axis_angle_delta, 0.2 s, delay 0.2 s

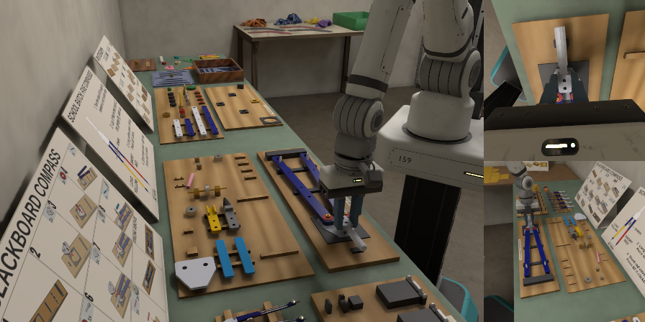R 469 -78 39, 0 0 -100, 73 -69 0, 22. Base. Camera 1147 132 511, -74 -50 -44, -55 83 -1

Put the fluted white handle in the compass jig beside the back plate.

position: 0.1 0.0 -0.8; gripper: 0.0
base: 0.0 0.0 0.0
